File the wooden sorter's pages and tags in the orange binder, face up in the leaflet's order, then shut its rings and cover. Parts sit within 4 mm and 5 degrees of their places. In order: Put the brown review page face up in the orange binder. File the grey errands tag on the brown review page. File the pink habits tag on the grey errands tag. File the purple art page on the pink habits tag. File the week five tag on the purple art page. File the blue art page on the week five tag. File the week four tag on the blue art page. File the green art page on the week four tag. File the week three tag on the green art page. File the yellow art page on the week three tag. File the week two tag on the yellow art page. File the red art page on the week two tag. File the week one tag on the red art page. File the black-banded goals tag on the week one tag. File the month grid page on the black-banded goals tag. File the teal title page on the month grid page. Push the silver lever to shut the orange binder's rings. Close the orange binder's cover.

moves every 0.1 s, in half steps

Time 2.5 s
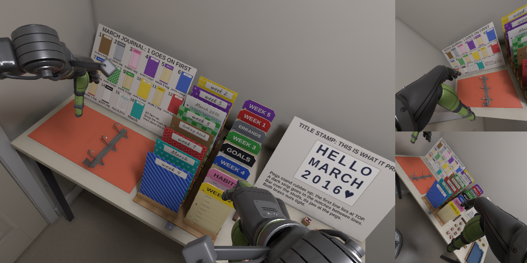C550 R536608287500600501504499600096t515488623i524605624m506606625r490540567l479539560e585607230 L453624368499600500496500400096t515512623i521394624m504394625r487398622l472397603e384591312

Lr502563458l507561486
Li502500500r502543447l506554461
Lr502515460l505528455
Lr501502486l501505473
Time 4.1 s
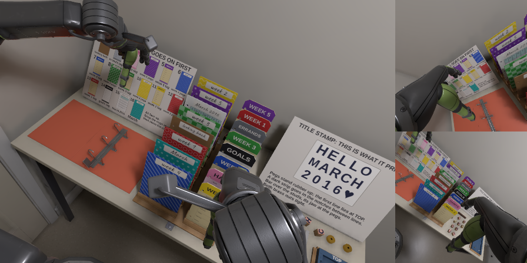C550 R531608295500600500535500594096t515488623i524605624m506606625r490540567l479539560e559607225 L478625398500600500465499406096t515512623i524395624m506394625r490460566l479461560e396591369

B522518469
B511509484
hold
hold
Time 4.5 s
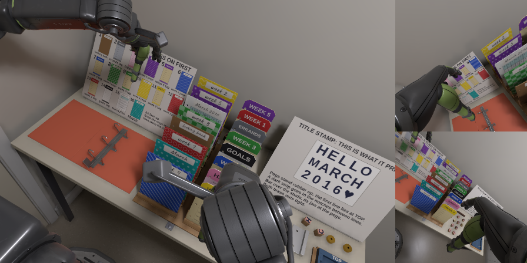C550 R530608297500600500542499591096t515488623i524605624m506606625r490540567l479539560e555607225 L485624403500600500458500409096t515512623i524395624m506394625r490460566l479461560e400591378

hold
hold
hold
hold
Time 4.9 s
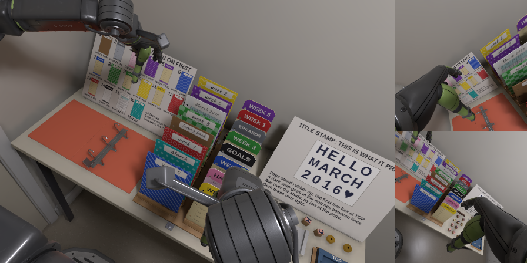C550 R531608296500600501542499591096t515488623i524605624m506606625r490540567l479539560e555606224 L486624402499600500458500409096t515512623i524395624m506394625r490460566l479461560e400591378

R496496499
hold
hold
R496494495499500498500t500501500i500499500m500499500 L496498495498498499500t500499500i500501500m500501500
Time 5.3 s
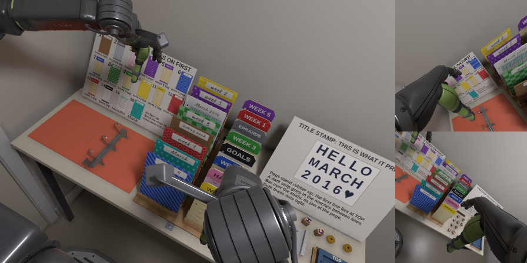C550 R531608296500600501542499591096t515488623i524605624m506606625r490540567l479539560e555607225 L485624403499600500458500409096t515512623i524395624m506394625r490460566l479461560e400591378

R487470483492502488500t500512501i500485501m500488500 L498504486487492498500t500488501i500515501m500512500
R478446469487506477500 L498512471474486495500
R479438456489514476500t500514501i500487500m500488500 L498518449459476489500t500486501i500513500m500512500
R487442450494520485500t500511500i500489500m500488500 L497522434448468486500t500488500i500511500m500512500
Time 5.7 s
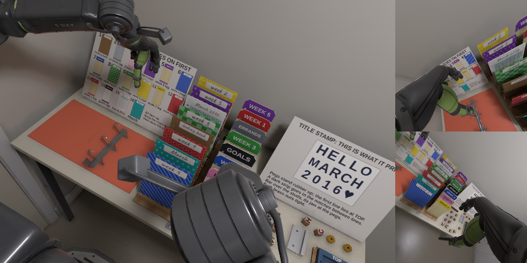C550 R528599290513599493547500588077t515500624i524590625m506594625r490540567l479539560e552591222 L486627395505598481468484407077t515500624i524410625m506406625r490460566l479461560e400594378

R500458456499520496500t500512500i500488500m500488500 L500524435447470488500t500487500i500512500m500512500
R509474468504520505500t500513500i500488500m500488500e494500487 L502520443454474491500t500487500i500512500m500512500
R516482475509520510500t500512500i500488500m501488500e491512476 L503518447455474494500t500488500i500512500m500512500
R517486480515518514500t500510500i500488500m501488500e491522476 L497512440448472501500t500490500i500505500m500512500
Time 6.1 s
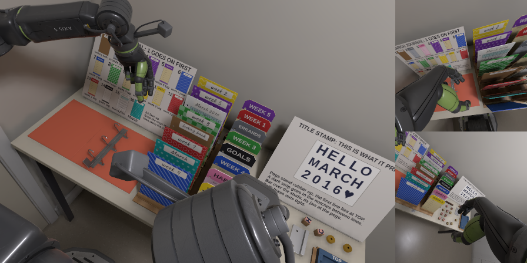C550 R530592282510599494561498580048t515515625i524576625m506580625r490540567l479539560e549589218 L487631381519584450486451414047t515485624i524424625m506421625r490460566l479461560e401601379

R516492489518516518500t500509500i500488500m500488500e499536482 L494504435445472504500t500492500i500505500m500505500
R514496498515512516500t500509500i500495500m500488500e502532493 L492500444454476505500t500498500i500503500m501505500
R513498502512508513500t500510500i500494500m500495500e504528501 L493502454462482505500t500497500
R512500505512506511500t500506500m500494500e508530506 L494502458464484504500t500497499i500502499m500504499r500499499
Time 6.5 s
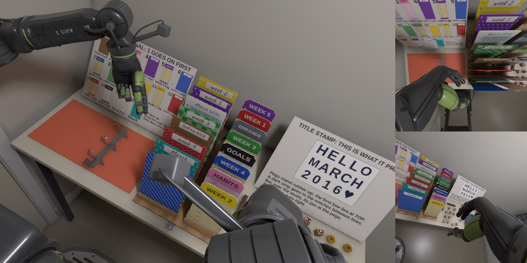C550 R534591281497600506568498573025t515526625i524566626m506566626r490540567l479539560e549596216 L487632368528563428503424435034t515478624i524429625m507429625r490460566l479461560e401607379

R511500509512506511500t500504500e506528500 L493500460464484506500t500498500i500501500m500501500r500499500
R514502513512506513500t500502499m500498499e496520485 L491494461464484511500t500494499i500504500m500503499r500500499l500499499
R515504514513504515500t501510497i499495498m500495498r500501498l500500498e478512459 L488492460462486513500t500501500i500499500m500499500r500500501l500499500
R519506524515502516500t500503499i500498499m500498499r500501499l501500500 L487490454457486517500t500501500i500499500m500499500
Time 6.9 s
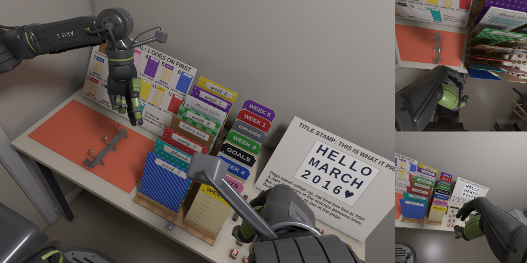C550 R537592285487598516571498571015t515532624i524561625m506562625r490540566l479539559e548601212 L486631359534543417516410460027t515474624i524432625m507431625r490460566l479461559e401612379

R526512540518502520500t500507499i499496499m500496499r500501498l500500499 L484488444448482521500i500498500
R529518558521502523500t500509498i499496499m500495499r500500497l501500497 L479484442443482527500
R530526575519500524500t501509498l501500497 L476480445441486532500
R525528586514498521500t499494502i501504502m500504502r500500502l500500502 L473476450440490536500
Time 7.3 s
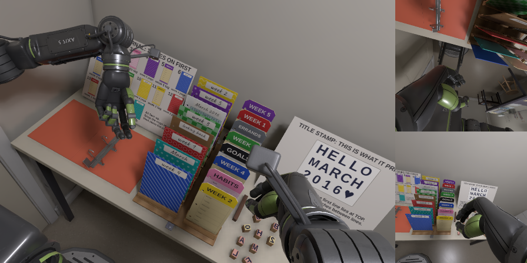C550 R543596297471591529572500570000t516542622i523556624m506556623r490540563l479539556e544601207 L482626346540515410538407502031t515476624i524430625m506430625r490460567l479460560e401619378

R516532591511496516500t499490503i501506502m500506502r500500502l500500502 L470474455440494538500m500501500l500501500
R508534593508494512500r500500502 L467472458443498540500
R500534594504494507500r500500501l500500501 L463470465446504543500
R491536592501494504500 L462468471446510545500
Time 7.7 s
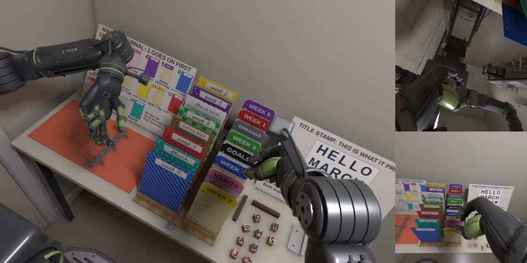C550 R547603317461586533568504573015t515532624i524562626m506562625r490540565l479539559e552603219 L476619338542489410563433538031t515476624i524430625m506430625r490460567l478461560e400626377

R485538592501492502500 L462468478446512545500
R481540591499492498500 L461468482448516544500
R476542588497492497500e526522588 L462470490450522544500
R471544586496492493500 L462474499452526543500
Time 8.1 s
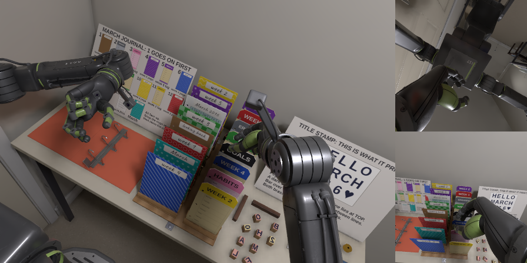C550 R544612338459587528564505577015t515532624i524562626m506562625r490540566l479539560e559608239 L468612334539469414585476547031t515476624i524430625m506430625r490460567l478461560e399633375

R468544582495490491500 L463476502452530543500
R463548580495490489500 L467478508453534541500
R458548577496490487500 L468480513455536538500e499528488
R455550574496488485500 L470486519457540538500e497526488
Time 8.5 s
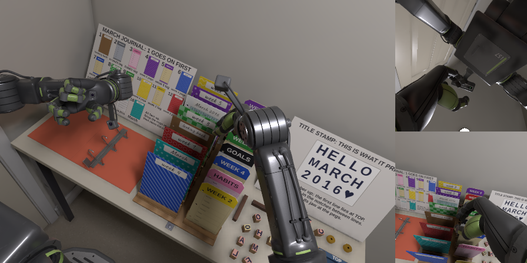C550 R539622354463590522558504581015t515532624i524562626m506562625r490540566l479539560e560613259 L462607336533453418594514530031t515476624i524430625m506430625r490460567l478461560e398640372

R452552570497488482500 L474490524456542536500e498530486
R447554568497486482500 L479496527456544534500
R446554566496486480500 L481500528455544532500e497552470
R455546555497488484500 L486506531456546527500e497570455
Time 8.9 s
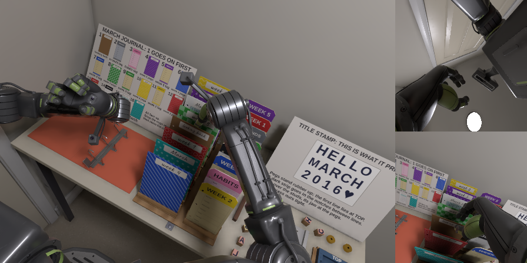C550 R529634369473595515550501587015t515532624i524562626m506562625r490540566l479539560e557617277 L457605342523435427589544490031t515476624i524430625m506430625r490460567l478461560e396648368

R475522528500494492500 L493516533455548524500e501564454
R493504504 L499524532457550523500e497548461
L502528529457550523500e491538469
R497498497500500500500 L506536527454550520500e487536470
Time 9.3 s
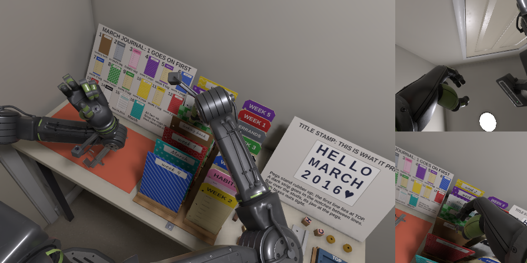C550 R525639375478597513547499588015t515532624i524562626m506562625r490540566l479539560e556619281 L456609351513416448564547439031t515476624i524430625m506430625r490460567l478461560e395660360

L512546526453548518500
R496496501 L517554522453548516500
L519560515451548516500
L523564506451548516500
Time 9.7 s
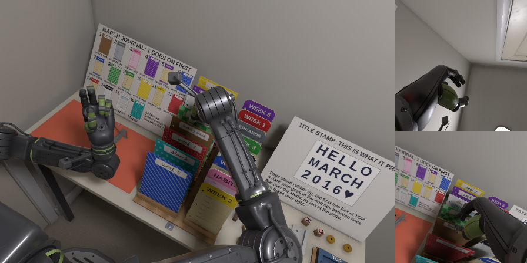C550 R525639375478597513547499588015t515532624i524562626m506562625r490540566l479539560e555619281 L460621358512403477529525408031t515476624i524430625m506430625r490460567l478461560e392668352

L524572497450546515500
L526578488450546513500e483528461
L527582478450544513500e481526462
L524584468450542513500e478526459
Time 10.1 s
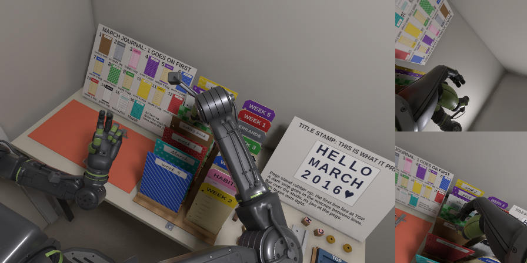C550 R525639375478597513547499588015t515532624i524562626m506562625r490540566l479539560e555619281 L466638357520402510494489401031t515476624i524430625m506430625r490460567l478461560e388675343

L523588456450540513500e475526455
L520580455453536511500e476520461
L514564463463530509500e480514473
L509542474475520507500e485506484
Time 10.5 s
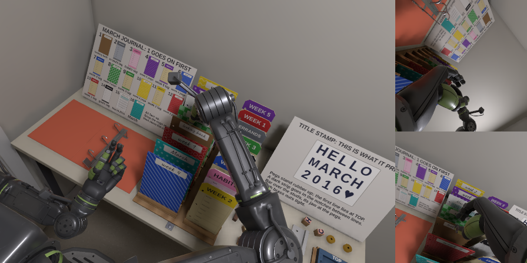C550 R525639375478597513547499588015t515532624i524562626m506562625r490540566l479539560e555619281 L471656349534413535471455416031t515476624i524430625m506430625r490460567l478461560e383679335

L503518489
L499502498498502501500
hold
hold
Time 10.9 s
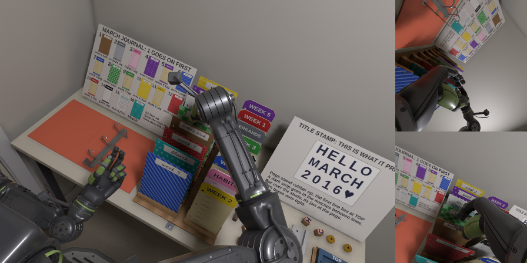C550 R525639375478597513547499588015t515532624i524562626m506562625r490540566l479539560e555619281 L472659347537415538469450419031t515476624i524430625m506430625r490460567l478461560e382679334

hold
hold
R495496497 L494496500
R495494497 L494494500
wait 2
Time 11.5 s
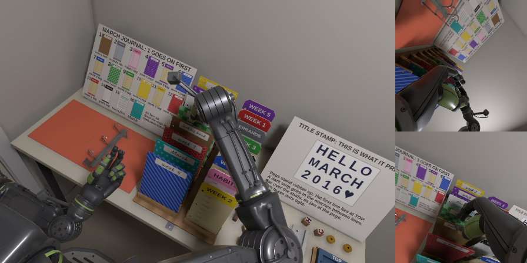C550 R525638375478597513547499588015t515532624i524562626m506562625r490540566l479539560e555618281 L472658348537415538469450419031t515476624i524430625m506430625r490460567l478461560e381679334

R498500499
R499506498
R501512498
R503518497502502499500
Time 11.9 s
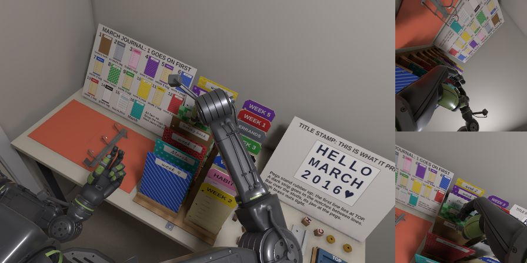C550 R526641375478597513547499588015t515532624i524562626m506562625r490540566l479539560e556619281 L472658348537415538469450419031t515476624i524430625m506430625r490460567l478461560e381679334

R503520495
R498522494
R496522495
R497520497
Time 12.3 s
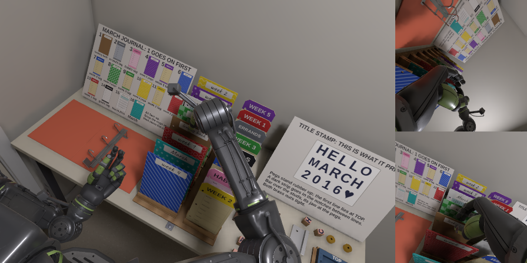C550 R526646374478597514548498588015t515532624i524562626m506562625r490540566l479539560e556621279 L472658347537415538469450419031t515476624i524430625m506430625r490460567l478461560e381679334

R497514497
R497506497
hold
hold
hold
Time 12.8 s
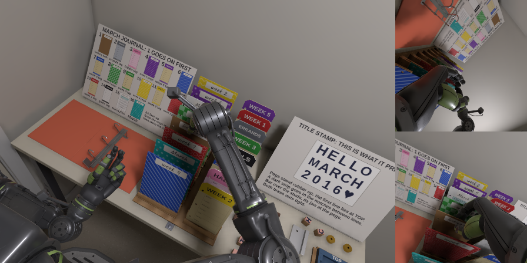C550 R526648374478597514548498588015t515532624i524562626m506562625r490540566l479539560e556622278 L472658347537415538469450419031t515476624i524430625m506430625r490460567l478461560e381679334

R496500499502500499500t500506500i500494500m500495500
R496504499
Rt500506500i500494500m500495500
Rt500505500i500494500m500495500
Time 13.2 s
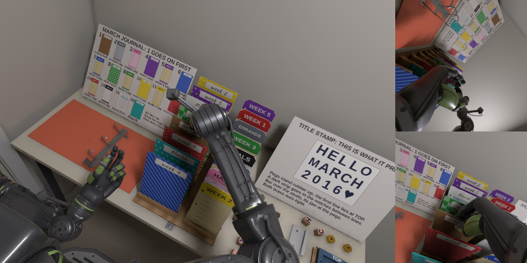C550 R526649374478596515548497588004t515538625i524556626m506557625r490540566l479539560e556623277 L472658347537415538469450419031t515476624i524430625m506430625r490460567l478461560e381679334

Rt500505500i500494500m500495500
Rt500505500m500494500
Rt501508497i499495498m500497498
Rt503522490i497489494m499491494r500500497l500501498
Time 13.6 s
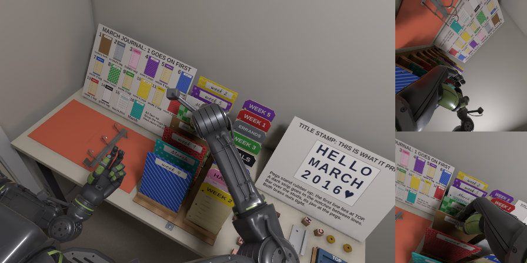C550 R526648374478596515548497588000t515539625i524553626m507553626r490540566l479539560e556623277 L472658347537415538469450419031t515476624i524430625m506430625r490460567l478461560e381679334

R498494499t505534481i495483491m498486490l501500497
R498484501t505536479i495481490m498484490r500500497l501501497
R499460504t505535481i494481491r500500497l501501497
R500438508501500498500r500500497e499470519
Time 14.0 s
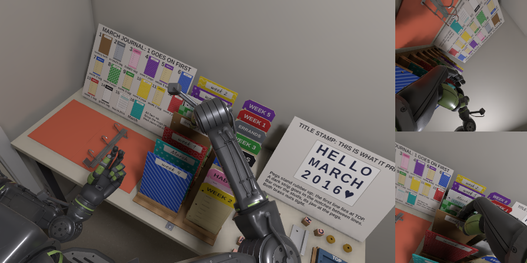C550 R526643374478596515548497588000t515542624i523553625m507553624r490540562l479540556e556622278 L472658347537415538469450419031t515476624i524430625m506430625r490460567l478461560e381679334

R504414513t505534481r500500497l500500498e499456525
R506400515r500500497l500500498
R504394515
R504394515r500501497l500501498
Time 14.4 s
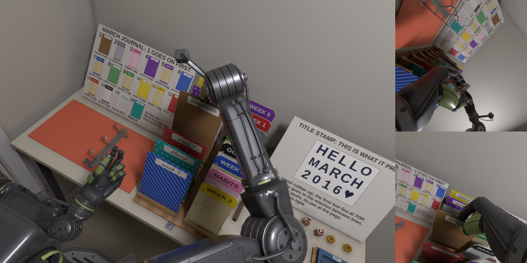C550 R528622378479597515547497588000t515542624i523553626m507553625r490540559l479540553e555612285 L472658348537415538469450419031t515476624i524430625m506430625r490460567l478461560e381680334

R504394515
R504394515
R498394515498500501500r499501499l500501499
R487400512497500503500
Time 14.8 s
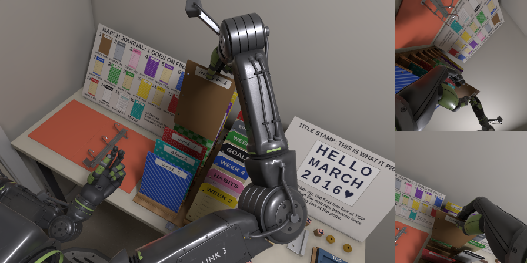C550 R529599381478596514547498588000t515542624i523553626m507553625r490542557l478542552e551600293 L472658348537415538469450419031t515476624i524430625m506430625r490460567l478461560e381680334

R454426505492502509500
R422458496487502514500r500501499l500500499e469462536
R404486491485500519500e472478533
R400506485485500519500
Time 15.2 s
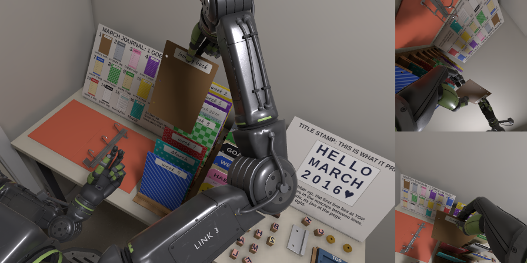C550 R511592380466594505547512587000t515542624i523553626m507553625r490543556l478542551e544592302 L472658348537415538469450419031t515476624i524430625m506430625r490460567l478461560e381679334

R400520485485500519500
R400528485485498519500
R404540486485498519500 L498498499
R413546486487500518500
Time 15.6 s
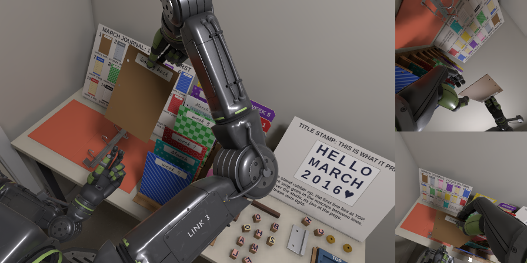C550 R490600377454588495544528585000t515542624i523553626m507553625r490543556l478542551e539595309 L472658348537415538469450419031t515476624i524430625m506430625r490460567l478461560e381679334

R434540488489500514500
R458526491492500509500
R480512495
hold
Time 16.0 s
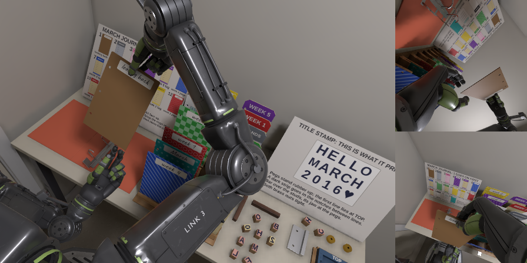C550 R482605376449585491542534584000t515542624i523553626m507553625r490543556l478542551e537600312 L471658348537415538469450419031t515476624i524430625m506430625r490460567l478461560e381679334

R499498498
hold
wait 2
L513496509501500498500t500496500i500504500m500504500
L526492519501500496500
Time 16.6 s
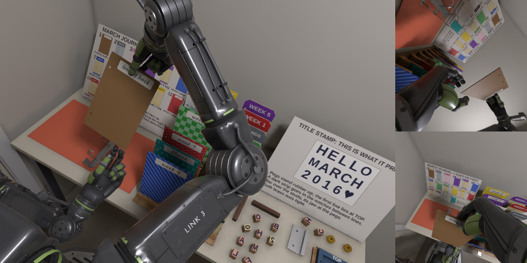C550 R482605376449585491542534584000t515542624i523553626m507553625r490543556l478542551e537600312 L473658348537415538469451419030t515476624i524431625m506431625r490460567l478461560e382679334

L525478522501500496500t500496500i500504500m500504500
L517468516503500495500t500496500i500505500m500504500
L509472510m500504500
L504482505t500497500i500505500m500504500
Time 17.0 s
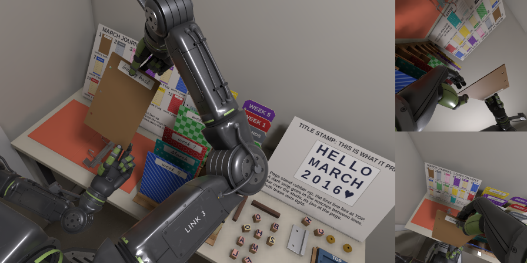C550 R483605376449585491542534584000t515542624i523553626m507553625r490543556l478542551e537600312 L477653352534413537467453418019t515470624i524437625m506437625r490460567l478461560e387678336

L500490500t500497500i500505500m500505500
Lt500497500i500505500m500504500
Lt500496500i500505500m500505500
L498498501t500496500i500505500m500505500
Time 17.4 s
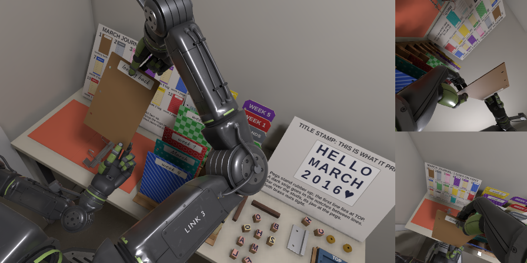C550 R482605376449585491542534584000t515542624i523553626m507553625r490543556l478542551e537600311 L477652353534413537467453418010t515467624i524442625m506442625r490460567l478461560e387678336

Lt500496500i500505500m500505500
Lt500496500i500505500m500505500
Lt499496500i500504500m500504500
Lt499496500m500503500
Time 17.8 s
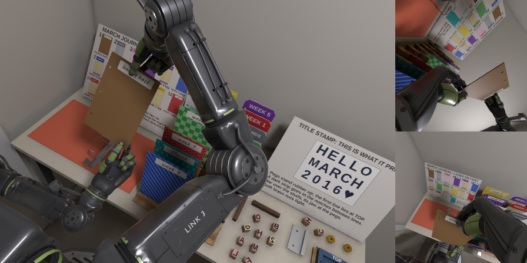C550 R482605376449585491542534584000t515542624i523553626m507553624r490543556l478542551e537600311 L477652353534413537467453418000t515463624i524448626m506448625r490460567l478461560e387678336

Lt500494498i499504498m500503498r500500499
Lt503480492i497510496m499509495r500500497l501499498
Lt505468483i495516492m498515490
Lt505466481i495517491m498516490r500500497l501499497
Lt505466481i494518491m498517490r500500497
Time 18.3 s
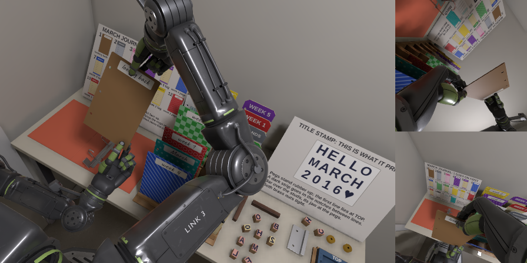C550 R482605376449585491542534584000t514542624i523553626m507553625r490543556l478542551e537600311 L477652353534413537467453418000t515460624i525449625m506449624r490460564l479460558e387678336

Lr500500497l500500498
Lt505467482r500500497l500500498
Lr500500497l500500498
L499498496
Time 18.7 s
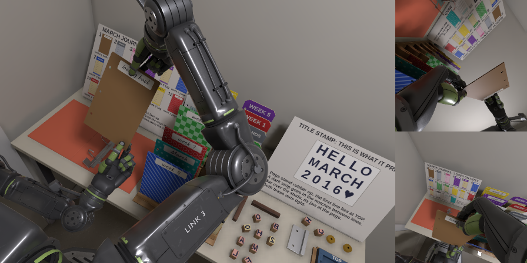C550 R482605376449585491542534584000t514542624i523553626m507553624r490543556l478542551e537600311 L477652353534413537467452418000t515460624i524449625m506449625r490460560l479460555e387678336

L499500496r500499497l500499498
hold
hold
Li494518491r499499498l500499498
hold
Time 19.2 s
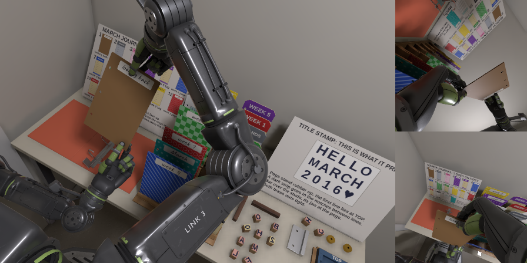C550 R482605376449585491542534584000t514542624i523553626m507553624r490543556l478542551e537600311 L478652353534413537467452418000t515460624i524449625m506449625r490459557l478459552e387678336

R497498497t502518492i498490496m499492496
R497500497t499500500i500499500m500499500 L497502497r500498499
R495504497t500498500i500502500m500502500 L496506495
R494506495t500497500i500504500m500504500 L494506495
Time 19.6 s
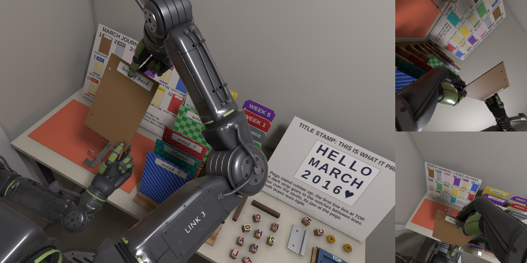C550 R482606376449585491542534584000t514539624i523554626m507554625r490543556l478542551e537600311 L477653352534413537467452418000t515460624i524449625m506449625r490457556l478458551e387678335

R501496496t501493500i501512501m500509500r500499502l500499501 L493512492498500501500e498502501
R510478499t501491499i500509499m500508500r500497503l501497503 L488524487e495504497
R534474503501498498500t501494500i500505499m500505500r500498506l500499504 L490530486490500501500
R566488504504498493500i500500499r500499504l501499503e524490474 L495530489476500503500
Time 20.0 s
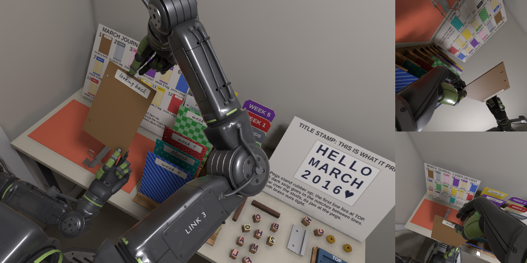C550 R486603376449586491542534584016t515532624i523563625m507562625r490540559l478539553e538599310 L476658350534415540467449420000t515460624i524449625m506449625r490457556l478458551e386679334

R588510503505498488500r500500503l501500506 L502526491466500506500
R599524503506498484500r500500502 L507522494464500506500
R596534501506498484500r500500502 L507520496464500506500
R594534502508500483500r500500502 L503520497464500506500
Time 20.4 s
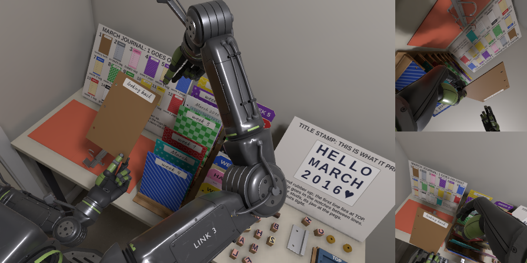C550 R507608377459591494544526586016t515531624i523563625m507562625r490540563l479539559e545601302 L477665350538430561471429436000t515460624i524449625m506449625r490457556l478458551e385682327

R592534502508500483500r500500502 L503520495464500506500e505508480
R592532502506498484500r500500502 L503520495464500504500e508506483
R594532502506498484500r500500502 L503518497464500504500e509506481
R592532502508498483500 L503518497464500506500e509504481
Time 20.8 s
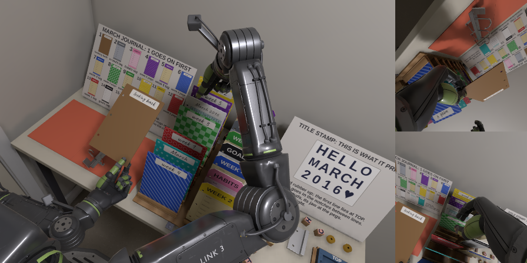C550 R529616377470595498545517588016t515531624i523563625m507562625r490540565l479539559e551605294 L478670350541451577474413459000t515460624i524449625m506449625r490457556l478458551e386683322

R592534502508498483500 L503518497464500506500
R592534502506498484500 L504518499464500506500
R592534502506498484500 L504520499462500507500
R592534502508498483500 L502518499464500504500
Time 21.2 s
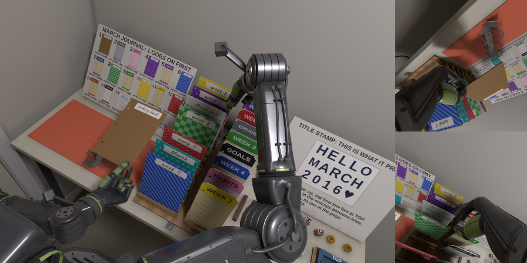C550 R548623378480598501545508589016t515531624i523563625m507562625r490540566l479539559e554609287 L480675350543473587479404481000t515460624i524449625m506449625r490457556l478458551e389684318

R592536502508498483500 L502524499464500504500e516500491
R588542501506500484500 L504534499466500506500
R567540501505500488500e506510479 L502536499474500505500
R529532500e504508486 L499532498486500502500
